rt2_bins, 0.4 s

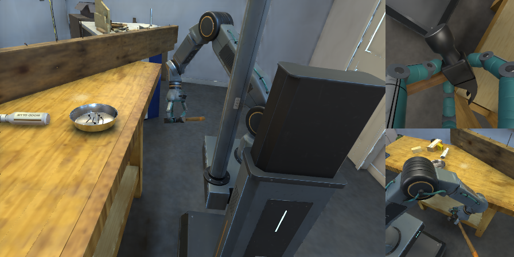R 353 324 778, -43 -11 -89, -4 99 -11, 32, tips 0 -19 144, 31 17 145, -16 8 145. Camera -622 308 1339, 85 -6 -52, 0 -99 12

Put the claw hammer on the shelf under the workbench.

0 128 128 99 128 128 128 224 128 128 128 128 128 128 128 128 128
